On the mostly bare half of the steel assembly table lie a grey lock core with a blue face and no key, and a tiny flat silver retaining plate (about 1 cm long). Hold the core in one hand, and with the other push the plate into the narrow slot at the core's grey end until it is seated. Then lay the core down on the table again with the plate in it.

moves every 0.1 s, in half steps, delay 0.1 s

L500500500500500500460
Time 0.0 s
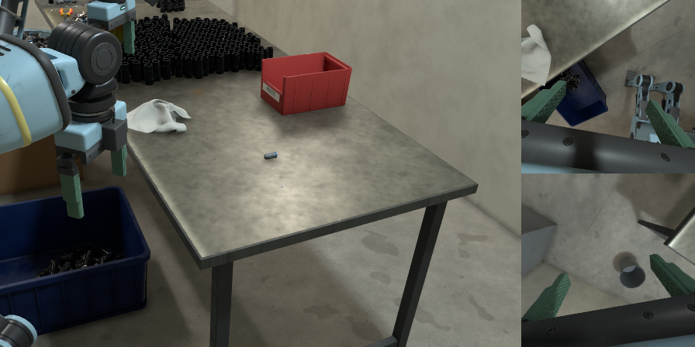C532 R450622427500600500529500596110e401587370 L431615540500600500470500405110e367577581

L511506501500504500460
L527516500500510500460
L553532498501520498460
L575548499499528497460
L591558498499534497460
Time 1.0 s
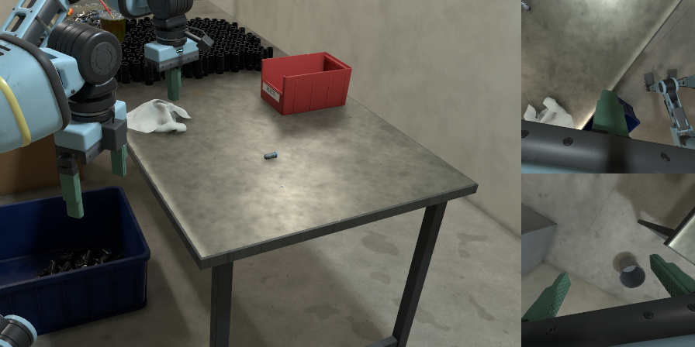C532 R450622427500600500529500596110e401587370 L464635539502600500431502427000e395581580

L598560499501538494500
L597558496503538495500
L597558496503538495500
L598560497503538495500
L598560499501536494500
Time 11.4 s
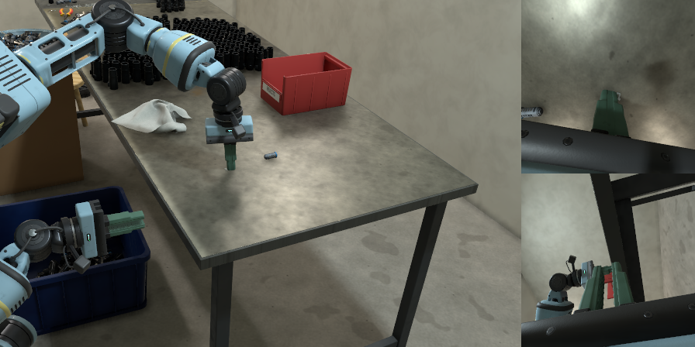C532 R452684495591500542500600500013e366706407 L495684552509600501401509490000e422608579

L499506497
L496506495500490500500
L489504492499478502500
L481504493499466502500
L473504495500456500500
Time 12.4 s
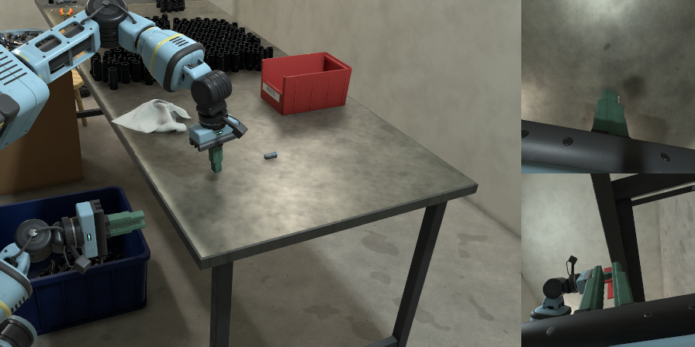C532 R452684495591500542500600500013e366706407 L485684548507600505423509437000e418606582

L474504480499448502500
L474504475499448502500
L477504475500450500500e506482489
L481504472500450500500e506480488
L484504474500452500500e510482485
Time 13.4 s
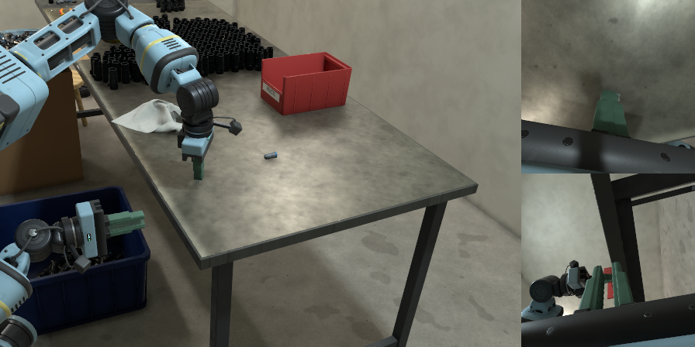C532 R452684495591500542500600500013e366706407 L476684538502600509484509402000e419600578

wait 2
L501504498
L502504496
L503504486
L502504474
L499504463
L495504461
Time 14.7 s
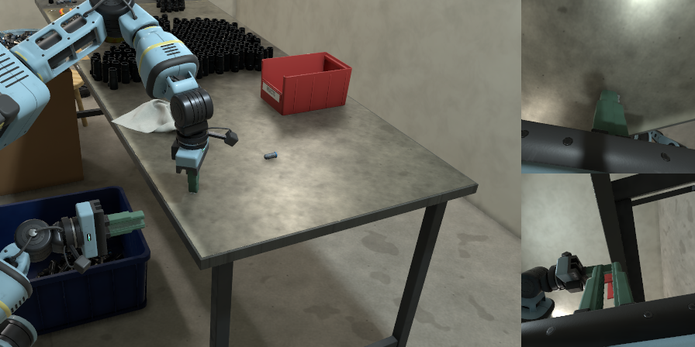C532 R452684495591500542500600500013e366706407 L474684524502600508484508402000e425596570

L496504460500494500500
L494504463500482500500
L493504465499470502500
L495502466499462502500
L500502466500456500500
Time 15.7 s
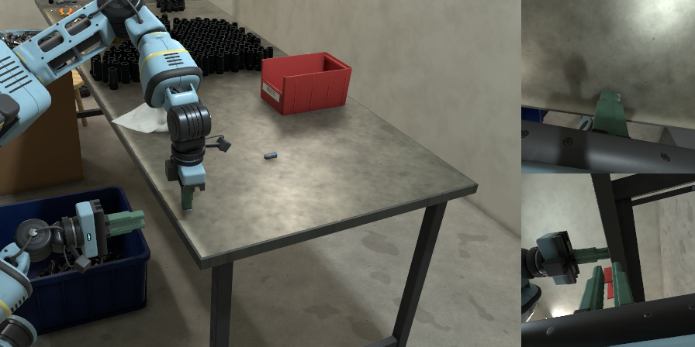C532 R452684496591500542500600500013e366706407 L472684507497600508536508407000e434592557

L502502496500496500500
hold
hold
L499500502
L501496503
L510488503498500495500
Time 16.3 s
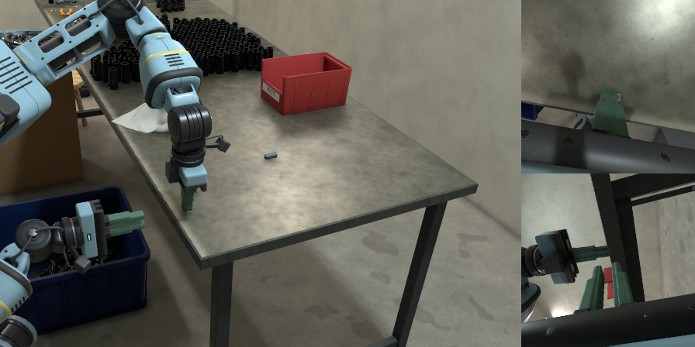C532 R452684495591500542500600500013e366706407 L472684506497600507540508409000e434592556

L522480500497498489500
L530484498494496486500
L534492495495496484500
L522498496497498489500
hold
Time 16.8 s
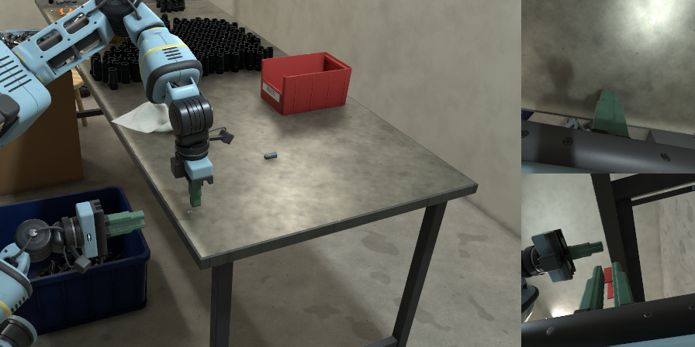C532 R452684495591500542500600500013e366706407 L478681506506600504542501409000e432591558

hold
hold
L502506501
L502510501
L501516503
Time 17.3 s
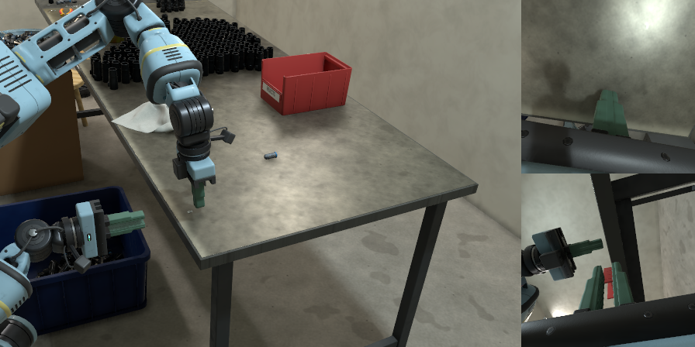C532 R452684495591500542500600500013e366706407 L479681506508600503542499409000e433591558

L499516502
L495512497
L491508495
L486504493
L480506490
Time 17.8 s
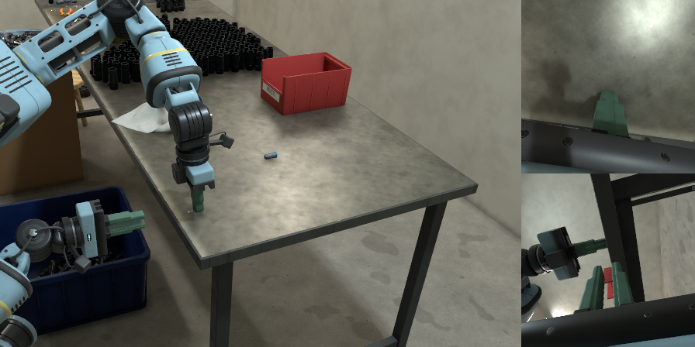C532 R452684495591500542500600500013e366706407 L479684506509600503542499409000e433592558

L482506491
hold
L494506499
hold
hold
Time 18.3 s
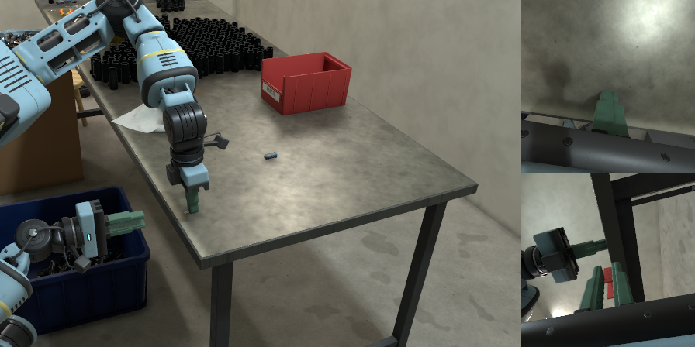C532 R452684495591500542500600500013e366706407 L476684504508600503542499409000e433591557

hold
hold
L495504497
L489504494
L482504491
L480504492
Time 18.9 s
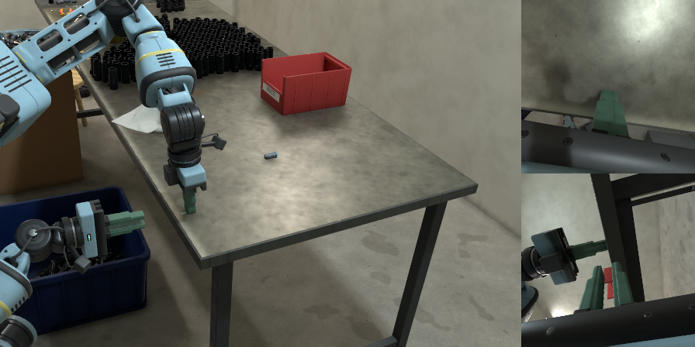C532 R452684495591500542500600500013e366706407 L474684503508600503542499409000e433591557

L481504493
L486504493
L484504492
L486504493
L495504497
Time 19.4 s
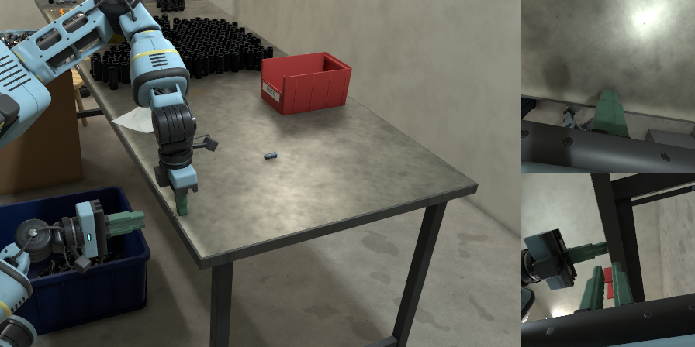C532 R452684495591500542500600500013e366706407 L470684502508600503542500409000e432589557

L498504499
L498504499
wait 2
L496504498
Le503508504
L496504498500500500500
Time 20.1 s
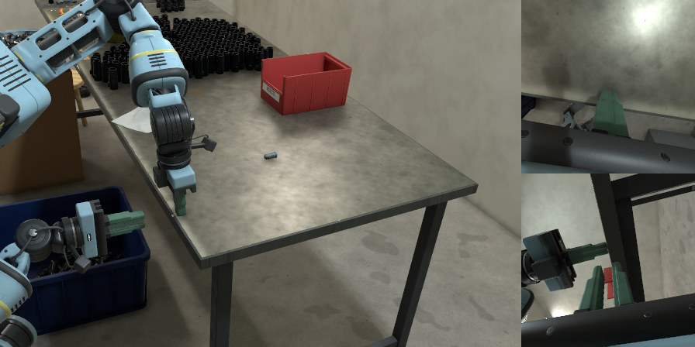C532 R452684495591500542500600500013e366706407 L470684501508600503542500409000e432589557

hold
hold
L502502501
L504498505
L513482509
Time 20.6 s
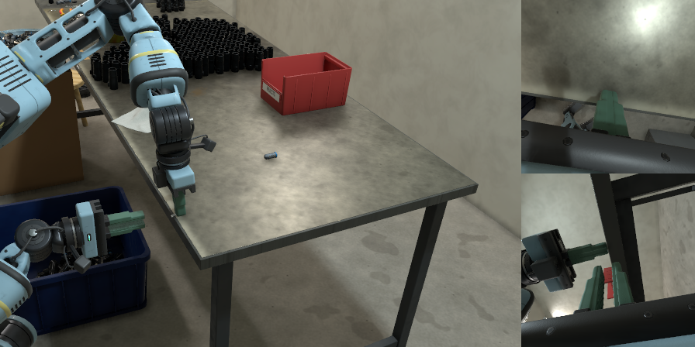C532 R452684495591500542500600500013e366706407 L470684501508600503542500409000e432590557

L524466515500500500524
L534460529
L545468548
L554482569501500498500
L560496583
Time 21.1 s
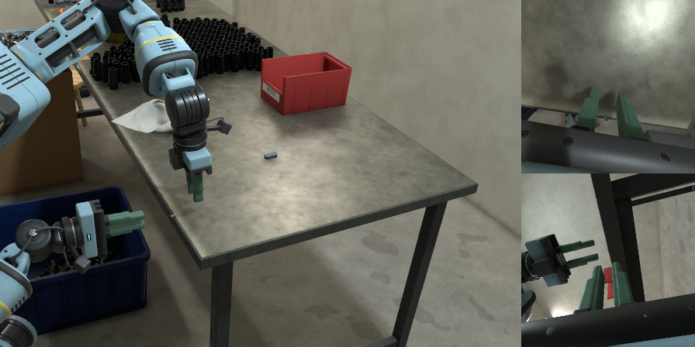C532 R452684495591500542500600500013e366706407 L479676510508600503542499409024e429590561

L564502590501500498500
L563502591504502497500
L566502591
L566502591
R505500503 L563502591501500498500
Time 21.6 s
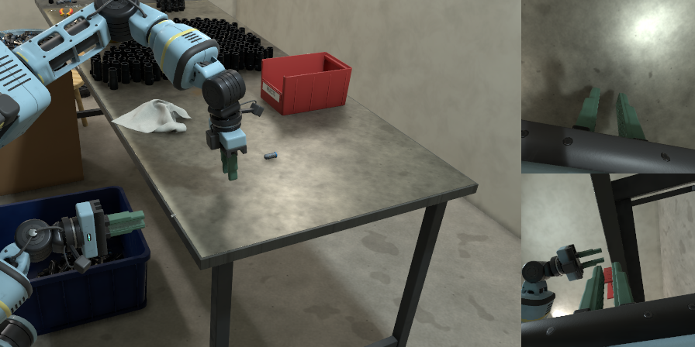C532 R452684495591500542500600500013e366706407 L497676533510599504541500409024e428597568

R512500506502498501500 L563502591502500496500
R522500509 L566500591
R528502510500496500500 L565500588502500496500
R530502511 L563502587
R530500511499496502500 L560500583504502497500
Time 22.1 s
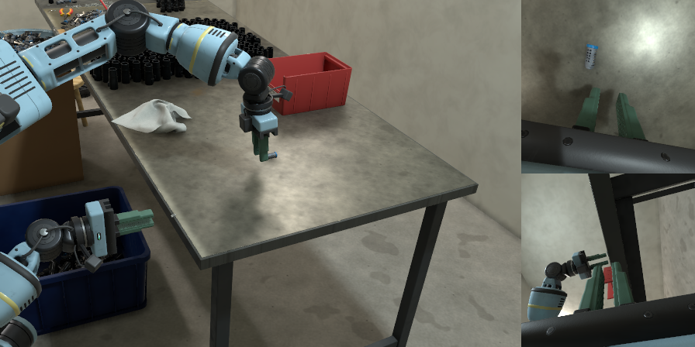C532 R457684497590500544500600500013e369704408 L515676557511599504541499409024e433604567

R524500510499496502500 L549500566
R517500507 L533500544
R507500504500498500500 L517500520501500498500
R502500501 L506500505
hold
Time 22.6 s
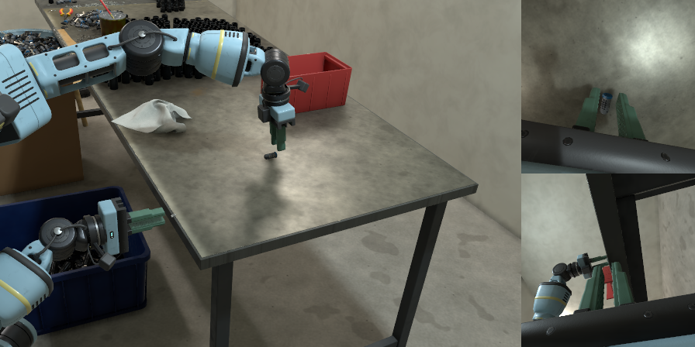C532 R462684499589501546499600500013e374702410 L524677570512599505540500409024e441613559

hold
R504500502 L501506498501498498500
R509500505 L499512497
R512500506501500498500 L497518496500498500500
R512500506 L498520499
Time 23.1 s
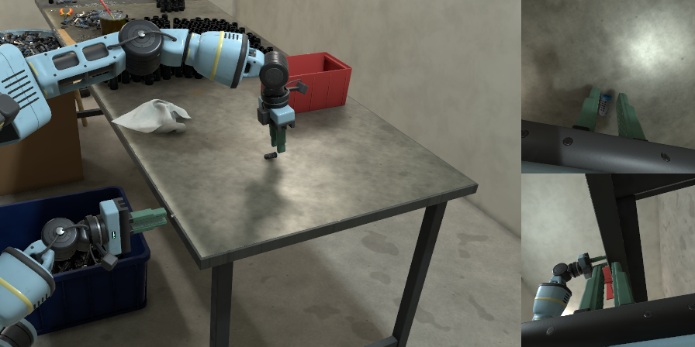C532 R463684500589500546500600500013e374702410 L524678569513599506541500409024e441613559

R509500505 L498520499
R508500502 L501518498
R508502502 L501514498
R507500504 L501510498
L500506500
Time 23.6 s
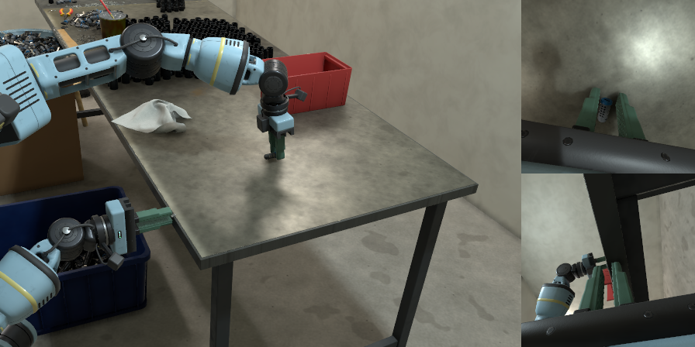C532 R465684501589500546500600500013e375701411 L524683569513599506542500409024e441615559

hold
L500500500
hold
hold
R502500501
R505500503
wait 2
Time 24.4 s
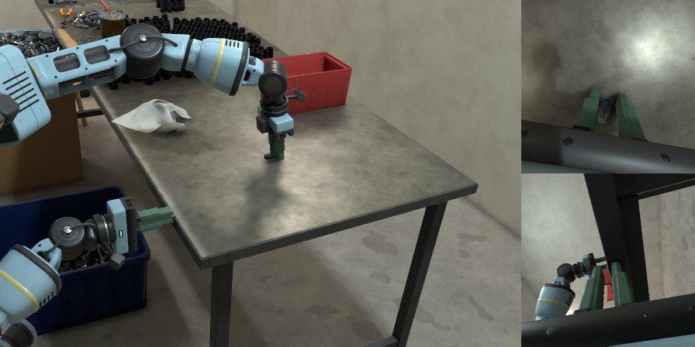C532 R466684501589500546500600500013e376700412 L524683569513599506542500409024e441615559

hold
R504500502498500499487 L500502500500500500476
R502500501
hold
hold
hold
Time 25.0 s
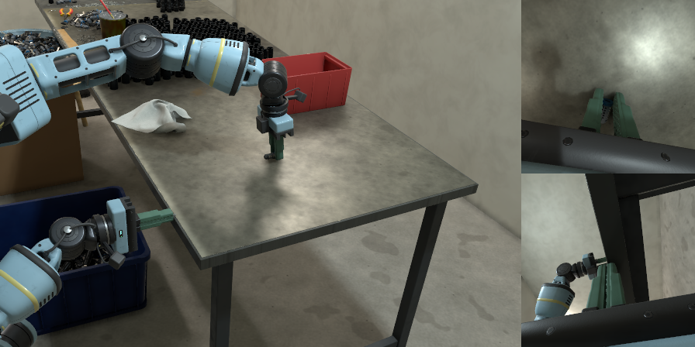C532 R466684501589500546500600500000e376700412 L524684569513599506542500409015e441615559

hold
L500496500
L500490500
R502498501 L496478500
R502492501 L491464495
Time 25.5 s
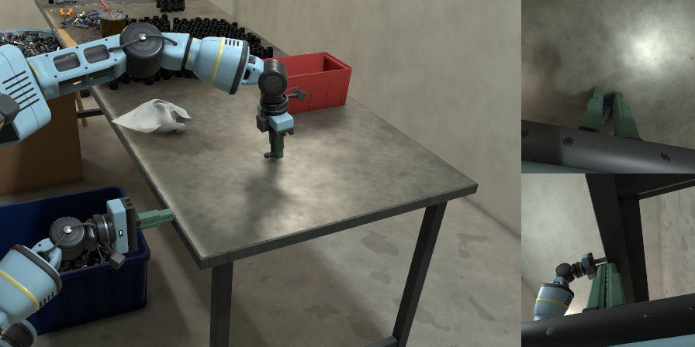C532 R466684501589500546500600500000e376700412 L524682569513599506542500409015e441615560

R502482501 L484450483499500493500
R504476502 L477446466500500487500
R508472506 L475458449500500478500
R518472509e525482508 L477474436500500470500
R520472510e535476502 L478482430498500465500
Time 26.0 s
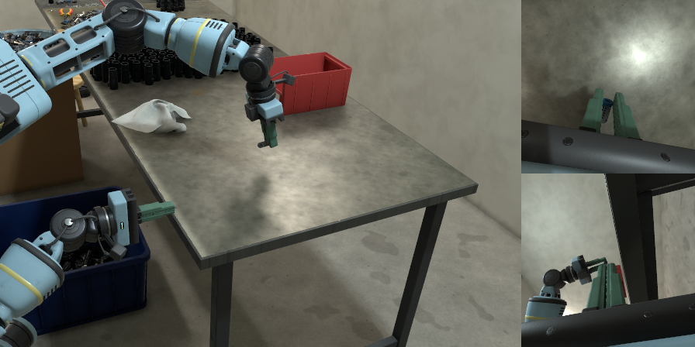C532 R467679502589500547500600500000e378699412 L519670561526596506542495409015e431604569

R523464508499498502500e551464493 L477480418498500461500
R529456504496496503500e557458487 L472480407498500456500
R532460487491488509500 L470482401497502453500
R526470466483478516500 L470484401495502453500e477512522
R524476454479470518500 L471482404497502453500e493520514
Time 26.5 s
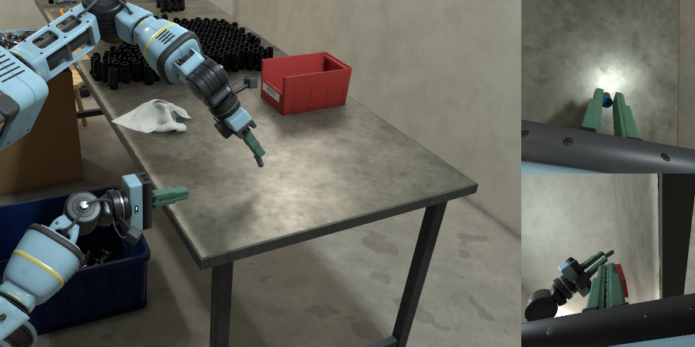C532 R474669501585506552496600495000e391689409 L511665538562579504536477409015e418601579

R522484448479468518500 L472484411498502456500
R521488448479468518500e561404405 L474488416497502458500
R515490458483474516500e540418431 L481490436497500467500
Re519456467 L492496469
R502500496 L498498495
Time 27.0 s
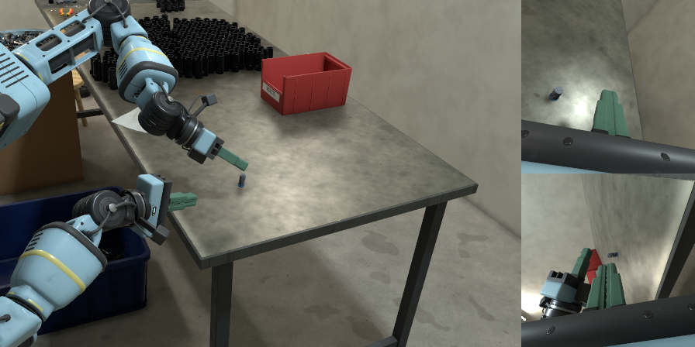C532 R479665489567528568485596475000e408667385 L504661517585552502524463410000e420604579

hold
hold
L501500503511502506530
L503498508524506510500
L505498512539512516500
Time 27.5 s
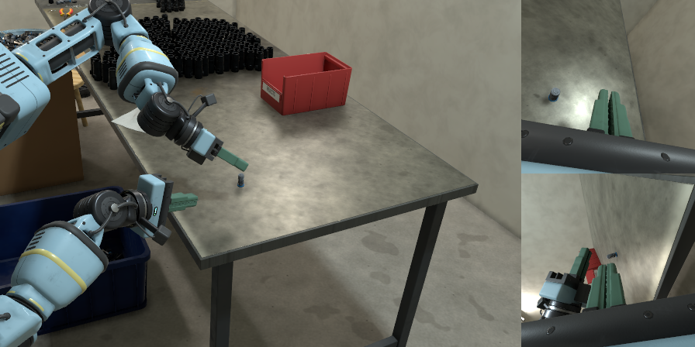C532 R479665489567529568484596475000e408665383 L504661518584554504524469408011e421603578

L505498516552516522500
L504498518556518527500
L504498518557518530500
L503500515556520531500
L504502513554522535500e520472454
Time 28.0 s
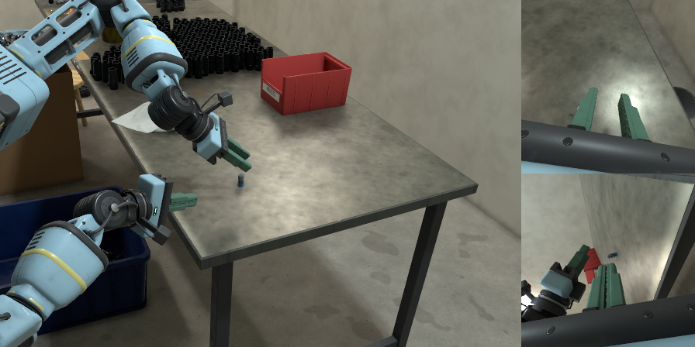C532 R479665489567529568484596475000e408665384 L505661522573565521510520403030e424589566

L502504514552524538500e524506476
L500508513549524539500e526518484
L501506512549526541500e528518481
L502506510545526544500e530522482
L500510509541526546500e530524482
